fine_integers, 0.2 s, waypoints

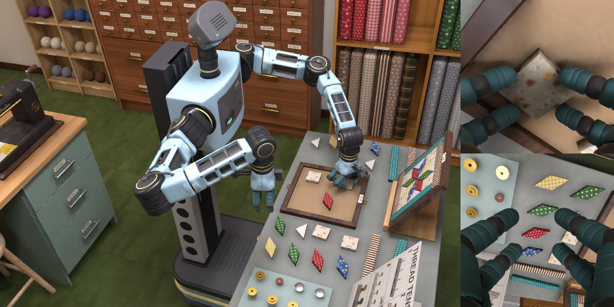R 350 -337 262, 0 0 -100, -27 96 0, 30, tips 19 -23 131, 19 23 131, -19 23 131, -19 -23 131. L 516 54 12, 0 1 -100, -69 -72 0, 30, tips 19 23 109, 19 -23 110, -19 -23 109, -19 24 109. Base. Camera 704 -1212 1250, -35 68 -64, 92 38 -10
35028,-33662,26195,-4207,31127,53,2970,1858,-2329,13149,1857,2261,13099,-1857,2261,13099,-1857,-2290,13099,51580,5380,1158,-29087,11759,59,3014,1855,2332,10923,1857,-2302,10975,-1857,-2279,10925,-1857,2350,10923,0,0,0

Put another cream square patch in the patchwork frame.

35014,-33658,26202,-4208,31127,48,3014,1858,-2351,13153,1857,2298,13107,-1857,2298,13107,-1857,-2326,13107,51610,5498,2597,-29109,11916,50,3519,1855,2572,11023,1857,-2602,11075,-1857,-2527,11024,-1857,2602,11020,-13,-7,0
